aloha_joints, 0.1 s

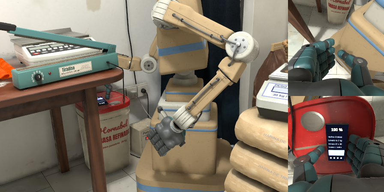R joints 32 2 86 2 -107 -27, 549 -184 475, 0 -1 -100, 80 59 -1, 81, tips 0 -54 181, 43 53 184, 14 53 184, -14 53 184, -43 53 184. L joints -57 37 111 107 -38 -11, 80 308 443, 44 -54 -72, -66 -73 14, 7, tips 0 18 180, 43 -15 183, 14 -15 183, -14 -15 183, -43 -15 183. Torso joints 255. Camera -139 1586 1120, 21 -92 -33, -98 -20 -5
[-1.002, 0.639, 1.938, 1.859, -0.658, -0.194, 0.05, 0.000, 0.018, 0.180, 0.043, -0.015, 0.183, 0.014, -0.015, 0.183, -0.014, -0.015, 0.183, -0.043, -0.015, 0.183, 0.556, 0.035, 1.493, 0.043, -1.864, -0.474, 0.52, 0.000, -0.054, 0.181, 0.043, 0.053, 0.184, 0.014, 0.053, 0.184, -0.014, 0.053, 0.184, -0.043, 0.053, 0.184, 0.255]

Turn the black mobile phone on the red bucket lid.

[-1.002, 0.639, 1.938, 1.859, -0.658, -0.194, 0.05, 0.000, 0.018, 0.180, 0.043, -0.015, 0.184, 0.014, -0.015, 0.184, -0.014, -0.015, 0.184, -0.043, -0.015, 0.184, 0.556, 0.035, 1.493, 0.043, -1.863, -0.474, 0.38, 0.000, -0.052, 0.181, 0.043, 0.049, 0.184, 0.014, 0.049, 0.184, -0.014, 0.049, 0.184, -0.043, 0.049, 0.184, 0.255]
